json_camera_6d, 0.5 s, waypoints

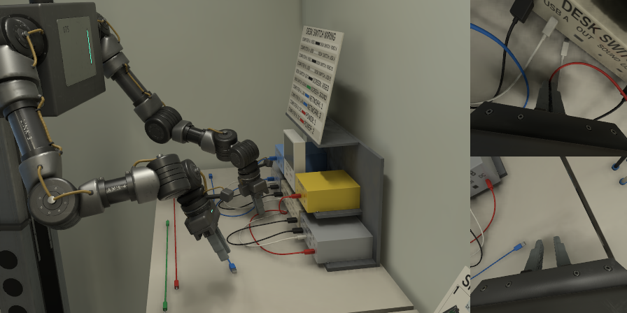R -27 229 1225, 46 86 22, -10 30 -95, 22. L 82 176 1672, 26 88 39, 46 24 -86, 3. Base. Camera 1486, -5 -95 -29
{"right": {"position": [-0.027, 0.229, 1.225], "rotation": [0.880, -0.419, -0.222, -0.098, 0.297, -0.950], "gripper": 0.022}, "left": {"position": [0.082, 0.176, 1.672], "rotation": [0.848, -0.404, 0.342, 0.459, 0.240, -0.855], "gripper": 0.003}, "base": [0.000, 0.000, 0.000]}

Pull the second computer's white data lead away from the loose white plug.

{"right": {"position": [-0.027, 0.229, 1.225], "rotation": [0.881, -0.418, -0.223, -0.099, 0.298, -0.950], "gripper": 0.022}, "left": {"position": [0.029, 0.187, 1.643], "rotation": [0.741, -0.447, 0.500, 0.629, 0.202, -0.751], "gripper": 0.000}, "base": [0.000, 0.000, 0.000]}
